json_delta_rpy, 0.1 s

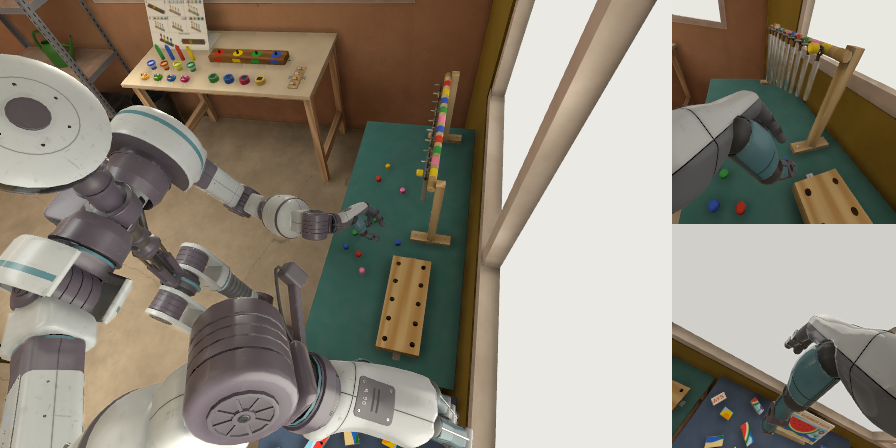R 710 -264 744, 0 0 -100, 100 0 0, 119, tips 21 -14 152, 30 130 154, 6 130 155. L 559 319 195, 65 -2 -76, -8 -100 -4, 20, tips 22 -30 154, 23 -86 155, 9 -55 93. Base. Camera 717 -313 1253, -24 50 -83, 96 26 -13

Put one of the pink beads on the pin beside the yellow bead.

{"left": {"position": {"x": -7.3, "y": -17.4, "z": -17.4}, "rotation": {"roll": 0.6, "pitch": 5.5, "yaw": -0.5}}}
